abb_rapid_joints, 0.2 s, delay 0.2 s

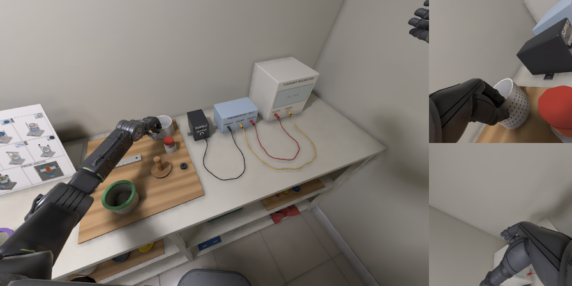R joints 0 123 25 129 -129 63 14, 518 -311 1444, 96 29 0, 28 -90 -33, 81, tips 13 -10 103, 18 89 104, 3 90 105, -11 90 102, -24 88 86. L joints 39 34 -35 65 39 -34 9, 690 302 929, 30 -4 -95, -95 11 -30, 1, tips 13 -32 105, 20 -46 106, 6 -45 106, -8 -33 55, -18 -33 50. Torso joints 826. Base. Camera 131 4 1494, 66 4 -75, 5 -100 0
T_ROB_R: MoveAbsJ [0.3,123.2,24.8,128.6,-128.9,62.9,14.2], vmax, fine, tool0;
T_ROB_R: g_MoveTo 80.6;
T_ROB_R: Set_thumb [12.5,-10.4,103.3];
T_ROB_R: Set_index [17.8,89.0,104.3];
T_ROB_R: Set_middle [3.3,89.6,105.3];
T_ROB_R: Set_ring [-10.6,89.9,102.2];
T_ROB_R: Set_little [-23.6,87.9,85.8];
T_ROB_L: MoveAbsJ [39.1,34.0,-34.9,65.2,38.6,-34.0,9.0], vmax, fine, tool0;
T_ROB_L: g_MoveTo 1.1;
T_ROB_L: Set_thumb [12.7,-31.7,104.9];
T_ROB_L: Set_index [20.3,-45.7,105.9];
T_ROB_L: Set_middle [5.7,-45.2,105.7];
T_ROB_L: Set_ring [-8.5,-33.4,55.1];
T_ROB_L: Set_little [-18.1,-33.0,50.0];
Set_torso [826.4];
Set_base [0.0,0.0,0.0];

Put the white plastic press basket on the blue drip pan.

T_ROB_R: MoveAbsJ [0.3,123.2,24.7,128.6,-128.9,62.9,14.1], vmax, fine, tool0;
T_ROB_L: MoveAbsJ [39.3,34.6,-34.6,66.9,38.4,-35.5,9.7], vmax, fine, tool0;
T_ROB_L: g_MoveTo 0.3;
T_ROB_L: Set_thumb [14.5,-46.2,99.4];
T_ROB_L: Set_index [18.2,-39.5,102.3];
T_ROB_L: Set_middle [5.1,-37.7,101.5];
T_ROB_L: Set_ring [-8.5,-33.3,51.8];
T_ROB_L: Set_little [-16.7,-33.0,46.5];
Set_base [-0.1,0.1,0.0];
